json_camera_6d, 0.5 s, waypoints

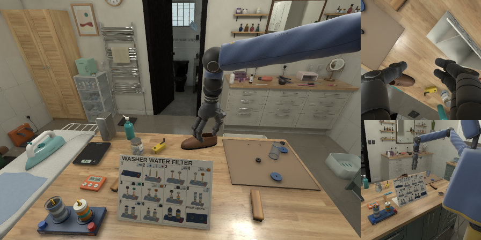R 130 71 795, -1 86 51, -85 26 -45, 67, tips 0 -46 177, 15 44 178, -15 45 179. Base. Camera 780, 0 -86 -51
{"arm": {"position": [0.130, 0.071, 0.795], "rotation": [0.519, 0.439, -0.734, -0.855, 0.259, -0.450], "gripper": 0.067, "thumb": [0.000, -0.046, 0.177], "index": [0.015, 0.044, 0.178], "middle": [-0.015, 0.045, 0.179]}, "base": [0.000, 0.000, 0.000]}

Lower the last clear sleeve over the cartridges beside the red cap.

{"arm": {"position": [0.297, 0.080, 0.867], "rotation": [0.520, 0.441, -0.732, -0.854, 0.269, -0.445], "gripper": 0.068, "thumb": [0.000, -0.046, 0.177], "index": [0.015, 0.044, 0.178], "middle": [-0.015, 0.045, 0.179]}, "base": [0.000, 0.000, 0.000]}
